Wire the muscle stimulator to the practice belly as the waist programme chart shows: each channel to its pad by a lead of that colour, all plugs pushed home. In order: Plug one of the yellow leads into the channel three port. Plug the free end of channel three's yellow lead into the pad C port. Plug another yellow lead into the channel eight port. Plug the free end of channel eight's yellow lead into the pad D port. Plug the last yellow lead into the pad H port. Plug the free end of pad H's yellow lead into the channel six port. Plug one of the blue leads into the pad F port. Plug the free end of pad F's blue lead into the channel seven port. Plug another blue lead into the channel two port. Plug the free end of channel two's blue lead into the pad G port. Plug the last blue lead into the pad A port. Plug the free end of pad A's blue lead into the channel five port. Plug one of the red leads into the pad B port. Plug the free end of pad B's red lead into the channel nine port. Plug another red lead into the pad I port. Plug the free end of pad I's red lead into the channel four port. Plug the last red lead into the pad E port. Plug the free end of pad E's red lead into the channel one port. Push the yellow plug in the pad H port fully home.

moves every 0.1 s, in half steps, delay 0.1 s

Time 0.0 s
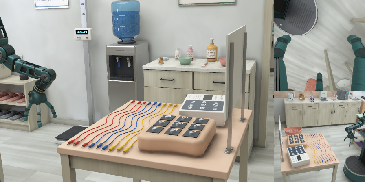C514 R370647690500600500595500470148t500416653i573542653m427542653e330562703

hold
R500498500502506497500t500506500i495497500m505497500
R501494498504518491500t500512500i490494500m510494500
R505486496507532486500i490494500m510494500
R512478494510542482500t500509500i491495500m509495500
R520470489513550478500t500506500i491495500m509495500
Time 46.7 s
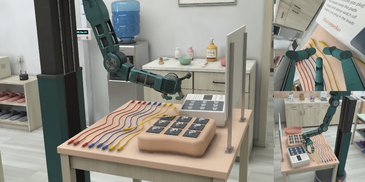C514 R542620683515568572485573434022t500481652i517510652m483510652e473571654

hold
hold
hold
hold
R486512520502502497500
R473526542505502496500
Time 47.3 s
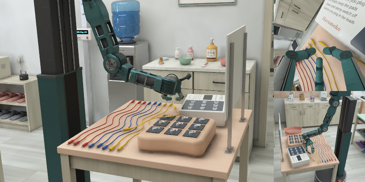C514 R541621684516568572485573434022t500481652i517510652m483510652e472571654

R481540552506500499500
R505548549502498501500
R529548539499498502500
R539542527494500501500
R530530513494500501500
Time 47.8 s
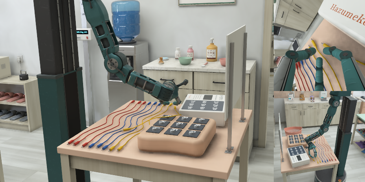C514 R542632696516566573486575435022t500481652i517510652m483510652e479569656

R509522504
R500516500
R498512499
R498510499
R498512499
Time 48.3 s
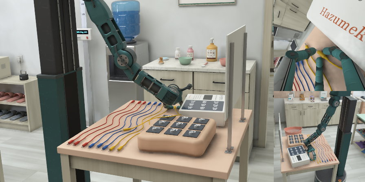C514 R544636697516568572486574434020t500481652i516509652m484509652e485566655

Rm499501501
Rt500502500i500500501m500500501
R497512501t500503499i499499500m501500500
Rt500506498i494497498m505497498
R499512502t500509496i491495496m508495496
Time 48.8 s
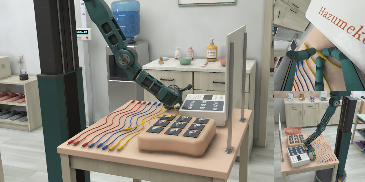C514 R544637696516568572486574434014t500483652i513507651m487507650e487565654

R499512502t500505498i495497498m505497498
Rt500504498i494496497m506496497
R498512503t500499501i497498499m503498499
Rt500501499i494496497m506497497
R498514503t500502499i493496497m507496497
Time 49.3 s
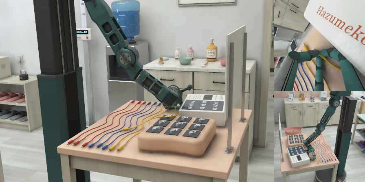C514 R545637696516567572486574434007t500489649i511506650m489506649e488565654

hold
R496512502
R498506503i493496497
R498498503
R498488503
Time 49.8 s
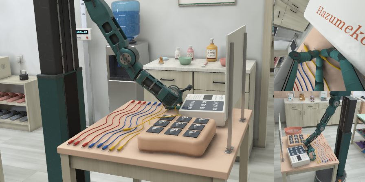C514 R545637696516568572486573434005t500492648i511506650m489506649e486566655

R498476503i493496496
R497466501
R496464499
R498476499
hold
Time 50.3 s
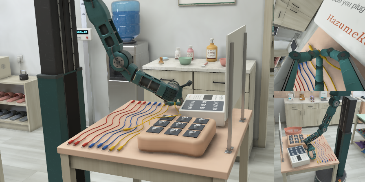C514 R544630697516568571486573433005t500492648i511506650m489506650e478569657

hold
hold
hold
hold
hold
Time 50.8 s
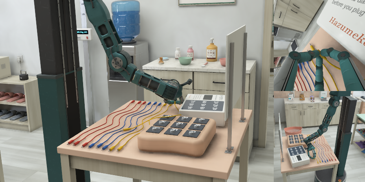C514 R544630697516568572486573433005t500492648i511506650m489506650e478569657

hold
hold
hold
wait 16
R482488497494504501500t500498501i495497497m505497497
R468470490489504502500t500502499i491495494m509495494
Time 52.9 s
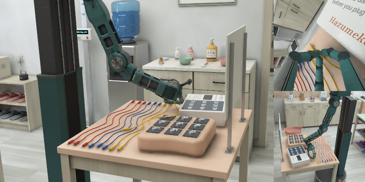C514 R544630696516568571485573433005t500492648i511506650m489506650e475570657

R471448468477490501500t500503499i489494494m511494494
R489434442467474502500
R524432419460474501500t500502499i489494494
R556436410456480501500
R576446409453488501500
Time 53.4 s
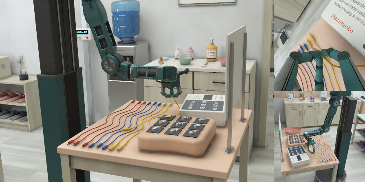C514 R542616683508585552495552415003t500494647i510506650m489506650e476570655

R583456412448496501500
R585468413442504503500
R583478412434506503500
R576484409430504500500
R569486407428500499500
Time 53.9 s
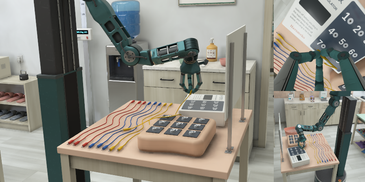C514 R564607657505600503495503400003t500494647i510506650m490506650e498559653

R566488409426500498500
R562490414427498496500
R551496433436496494500
R538502456447498495500
R521510480462500498500
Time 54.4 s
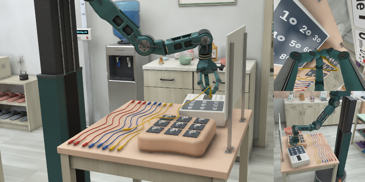C514 R579604634507583445495445416003t500494647i510506650m490506650e509550658

R508520496477500498500
R500532500488498499500
R497538501
R499526502
hold
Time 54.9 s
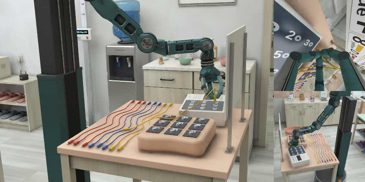C514 R581611632508574433494433426003t500494647i510506650m490506650e510549661

R500502500
hold
hold
hold
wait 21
R500504500498500499500
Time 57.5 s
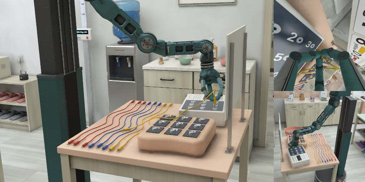C514 R581611632508574433494433426003t500494647i510506650m490506650e510549661

R499510502497500501500
R499512502497500501500
R500510500
R500510500
R500508500
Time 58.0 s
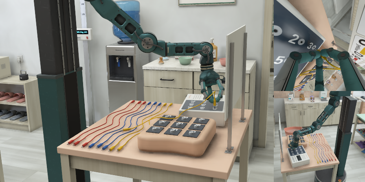C514 R581614633508573432494432427003t500494647i510506650m490506650e510549661

R500506500
hold
R500504500
R500502500
hold
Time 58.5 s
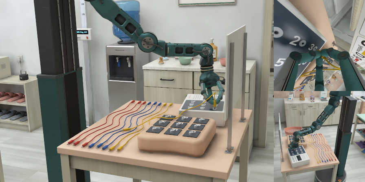C514 R581615633508573432494432427003t500494647i510506650m489506650e511549661

hold
R498504499
R498508499t500502499i487493492m512493492
R499510497m513493492
R499512497
hold
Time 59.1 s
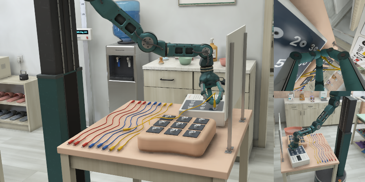C514 R581616632508573432494432427002t500495647i510506650m490506650e511548661

hold
hold
hold
hold
Rt500499501i491495495m509495495
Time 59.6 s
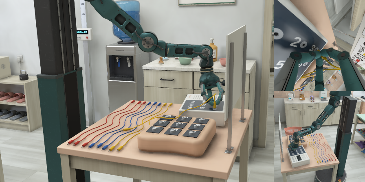C514 R581616632508573432494432427002t500495647i510506650m490506650e511549661

Rt500492504i499499500m501499500
R500496493501494506500t500485505i507504502m493504502
R500488486504488512500t500485505i508505503m492505503
R502482480505486513500t500491502i509505502m491505502
R503480482504488512500t500501501i501501502m499501502
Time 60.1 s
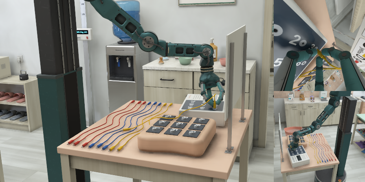C514 R581615630508574433502433426021t500481652i516509652m484509652e512547659

R500486490502492508500t500503500i496498500m503498500
Rt500501500i495497500
R501498496500500500500i494497500m505497500
Rt500501499i495497500m504497500
R499500497i495497500m504498500
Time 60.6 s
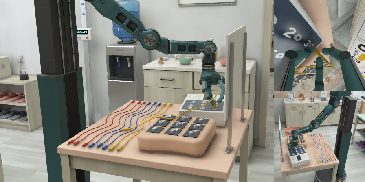C514 R581613629508576435509435425019t500478654i514508653m486508653e514545658

Ri494497500m505497500
Ri495497500m505497500
Ri495497499m505497500
Ri498499499m505497500
Rt500505498i495497497m504498497
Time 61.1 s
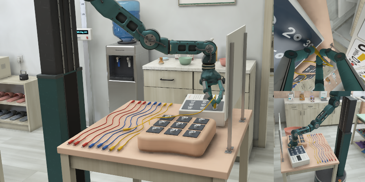C514 R581613629508576435509435425011t500477653i508505654m492505653e513545658

Rt500511495i488493492m511494492
Rt500517492i481489487m517490487
Rt500518492i480488486m519489487
hold
Rm517490488
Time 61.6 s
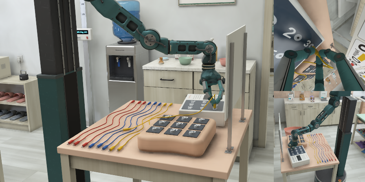C514 R581613629508576435509435425006t500479652i506503652m494503652e513546658

hold
hold
R501500496
R499504494
R500510493
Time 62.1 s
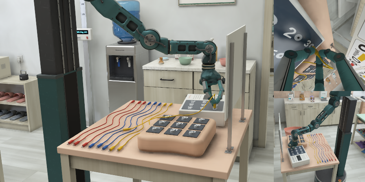C514 R581613629508576435509435425006t500479652i505503652m494503651e514545658

R500514493
R498520492
R498524492
R500526490
R498528489
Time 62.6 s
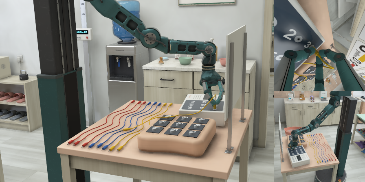C514 R581615629508576435508435425006t500479652i506503652m494503651e515544658

R498522492
hold
R497514493
R497508493
R498506492
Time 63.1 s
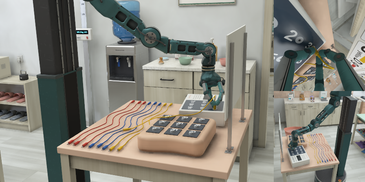C514 R581615629508576435508435425006t500479652i505503652m494503651e514544658

hold
hold
Rt500516493i482490488
Rt500513495i489493492m510494492
Rt500507498i501501498m499501498
Rt500503500i510506501m491505501
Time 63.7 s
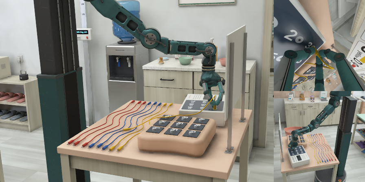C514 R581615629508576435509435425006t500479652i506503652m494504651e514545658

Rt500502500i511506501m490506502
Rt500502500i511506501m490506502
R499500494t500502500i505503501m495503501
R497482508t500503500i501501500m499501500
R495462521500500500500
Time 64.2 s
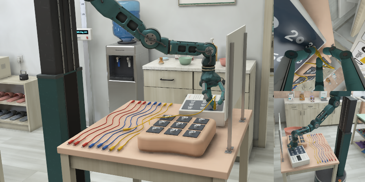C514 R581615630508576435509435425024t500479653i517510652m483510653e513546659

R490446535508498491500
R481440541517498485500t500500499
R458440536521504480500t500499500
R439442528522512479500
R423448517524514480500
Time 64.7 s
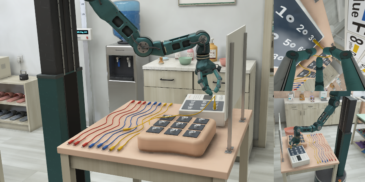C514 R575600638516582445500444417021t500482652i517510652m483510653e499558660

R403462499525510478500
R383480482524504475500
R372504470522502479500
R367524466520502485500
R370540470520504492500
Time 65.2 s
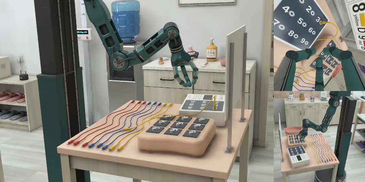C514 R547595636531587462487465407021t500481652i517510652m483510653e469572657

R375548477522508496500
R381560478524512497500
R388572478526512498500
R398578478522510496500
R409578481520508492500
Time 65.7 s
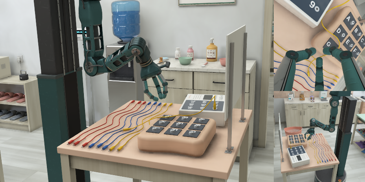C514 R516610630533592480478486403021t500481652i517510652m483510653e445574668

R430568488517506490500
R456554494514506490500
R480532498508504496500
hold
hold
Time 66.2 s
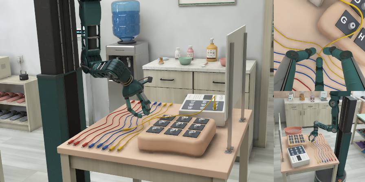C514 R503623628540591489473501404021t500481652i517510652m483510653e443574675

hold
R494516488501500503500
R492532477499500504500
R497536476
R505532482
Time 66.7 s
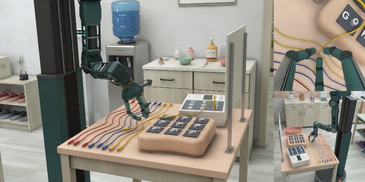C514 R502628625538592489473500404021t500481652i517510652m483510653e445574672

R508528488
R508522496
R506516499
R504510501t500503500i498499500m503499500
R503504499t500505500i496498500m504497500
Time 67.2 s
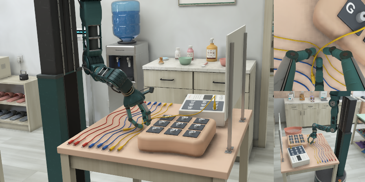C514 R503634623537592489473499404021t500482652i517510652m483510653e446574670

hold
Rt500505500i496498500m505497500
R500500500t500505500i496498500m505497500
Rt500505500i496498500m505497500
Rt500505500i496497500m505497500
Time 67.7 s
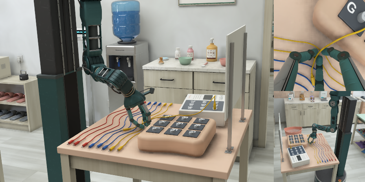C514 R504634623537592489473499404007t500489652i512507653m490506653e446574670

Rt500505500i496497500m505497500
Rt500505500i496497500m505497500
Rt500505500i495497500m506497499
Rt500506499i494497499m507496498
R500492500t500506499i494496499m506496498
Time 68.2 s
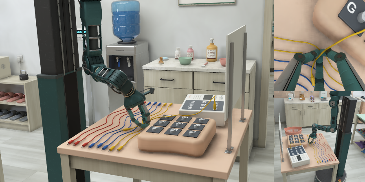C514 R504634623537592489473499404000t500494654i507504654m494504654e446574670

R500484500t500504498m505497497
R504476498t500508496i492495495m510494494
R511470495t500512494i487492492m515491491
R515468493t500515492i484491489m518489489
R513472495
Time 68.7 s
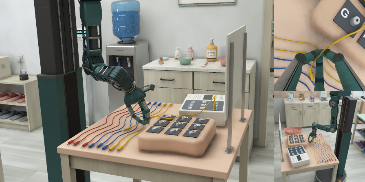C514 R505629622537592489473499404000t500494654i506503654m494503655e446574669

R508482496
hold
hold
hold
hold
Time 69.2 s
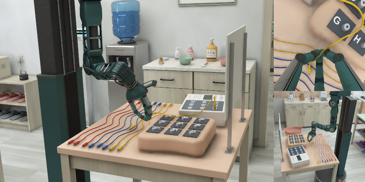C514 R506626621537592489473499404000t500494654i506503654m494503655e447574668

R509474494502504501500
R521446488502508501500
R529432486500510500500
R532432493502512501500
R539438510505516503500
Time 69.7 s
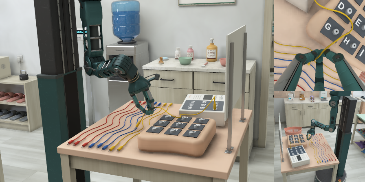C514 R511615619536592487467500406000t500494654i506503654m494503655e449574664

R545446526507518507500
R547460545512518511500
R547474555515520513500
R545486561518520513500
R542490563518520510500
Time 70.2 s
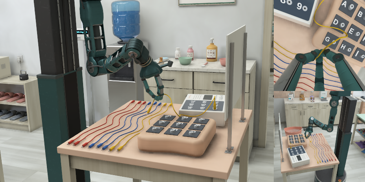C514 R522604629525596491451504413000t500494654i506503654m494503655e454574659

R538494565519520511500
R535494568519520511500
R533496569520522509500
R530500569521522508500
R529500571523522506500
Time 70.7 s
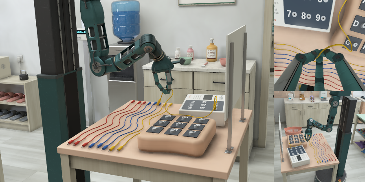C514 R532602648515599504435512425000t500494654i506503654m494503655e458574659

R529502571521522505500
R526504571519522504500
R523506572518520503500
R523508572516518501500
R523512572514518500500
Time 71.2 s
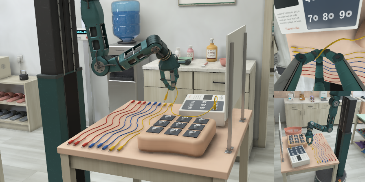C514 R539603667512598518421521442000t500494654i506503654m494503655e458574662

R523514572512516501500
R524514570510514500500
R524514568510514500500
R521514561510512500500
R513510538506508499500
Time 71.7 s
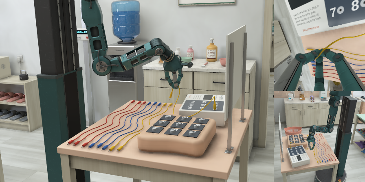C514 R545607686514596526414524456000t500494654i506503654m494503655e458574664

hold
hold
R498498499
hold
hold
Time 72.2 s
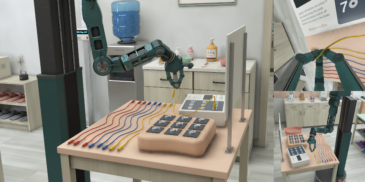C514 R546608689515595527413526458000t500494654i506503654m494503655e458574664

hold
hold
hold
R513510506
R526520515500502500500
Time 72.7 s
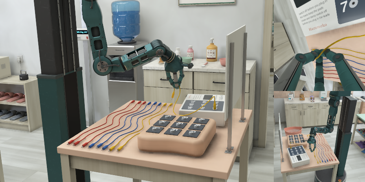C514 R546608689515595527413526458000t500494654i506503654m494503655e459574664

R529528518500504500500
R524530514500506500500
R508534506500508500500
R494536498501508498500
R480536491501508498500
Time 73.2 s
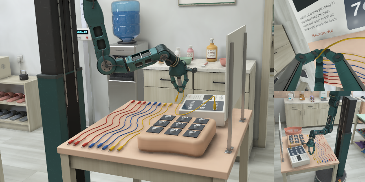C514 R551617692516595526411526463000t500494654i506503654m494503655e460574664

R473530486500510500500
R471528485498510499500
R471528485498510499500
R471528482500510500500
R472526481500510500500
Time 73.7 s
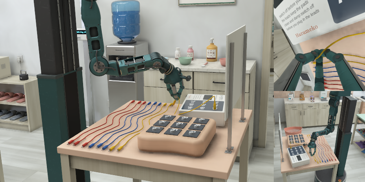C514 R544624689519595525408526470000t500494654i506503654m494503655e451574664

R473524479500510500500
R472524478500510500500
R473524476500512500500
R474522475500512500500
R475520473500512500500
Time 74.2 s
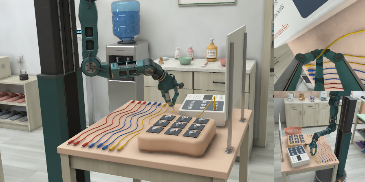C514 R537631683521595523406526480000t500494654i506503654m494503655e442574663

R473520472500512500500
R474518470500514500500
R476516471500512500500
R486508481t500508495i490494493m511493492
Rt500496497i502501497m499501496
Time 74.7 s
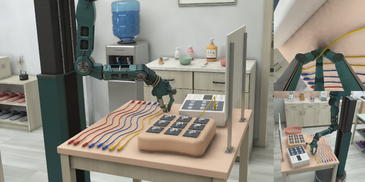C514 R531635675524595521404526490000t500494654i506504654m494503655e435573664

Rt500486499i509505498m491505497
Rt500489499i510506499m490506498
Ri508505501
R500500500m495503501
hold
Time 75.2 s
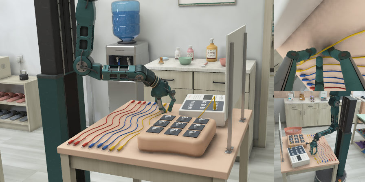C514 R531635675524595521404526490019t500482653i515509652m485509652e435573664

hold
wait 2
R500492500
R500484500
R500472500
R498464499
